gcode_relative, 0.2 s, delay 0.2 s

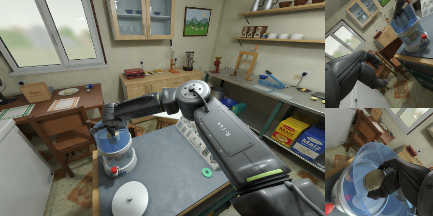R 629 -9 237, -1 -1 -100, 99 12 -2, 61, tips 13 3 105, 20 76 105, 6 76 105, -8 33 51, -18 33 46. L 460 348 261, 28 -12 -95, -87 39 -31, 40, tips 12 -13 104, 20 -66 105, 5 -65 105, -9 -33 56, -18 -32 50. Base. Head -26 32. Camera 134 -38 669, 76 -37 -53, -44 -90 0

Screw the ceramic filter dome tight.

T1 G91 G1 X0.8 Y0.3 Z0.4 A-0.2 B-0.2 C22.1 S59.8
T1 M100 (thumb) 0.0 1.4 0.0
T1 M100 (ring) 0.6 -0.1 1.0
T1 M100 (little) 0.3 -0.7 1.1
T2 G91 G1 X0.1 Y0.3 Z-0.2 A0.0 B0.0 C0.0 S40.1
